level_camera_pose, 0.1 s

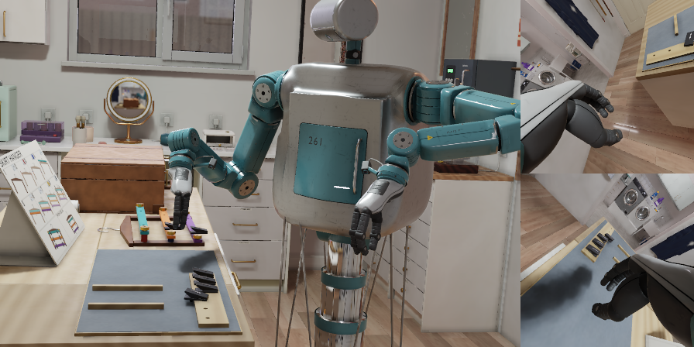R -186 418 1813, -8 100 0, 6 1 -100, 35, tips 15 22 124, 24 72 125, 6 72 125. L 236 357 1414, 0 100 -1, 59 0 81, 34, tips 15 -22 124, 23 -72 125, 7 -72 125. Base. Camera 530, 1 15 99, 100 -5 0
R453604703492600500506501400035t500500500i500500500m500500500 L559589604500600499559500581034t500500500i500500500m500500500 B500500500

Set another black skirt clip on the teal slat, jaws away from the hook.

R456605689490600500503500400035t500499500
